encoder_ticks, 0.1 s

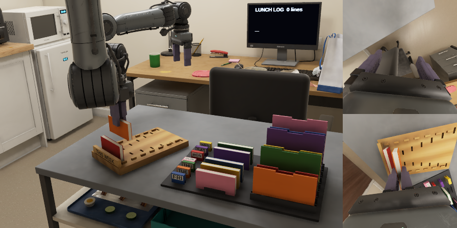R joints -4 19 -73 112 28 -93 120, 160 -3 976, 0 -1 -100, 96 27 0, 13. L joints 23 4 11 75 0 -99 -11, 555 350 1048, 0 0 -100, 0 100 0, 94. Torso joints 689. Base. Camera -128 -1056 1410, 38 85 -36, 91 -42 -4
2002,2267,1216,3319,2370,993,3413,13,2310,2099,2168,2904,2046,926,1920,94,689,0,0,2048

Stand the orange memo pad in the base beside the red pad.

2000,2266,1218,3315,2370,996,3412,9,2310,2099,2168,2904,2046,926,1920,94,689,0,0,2048
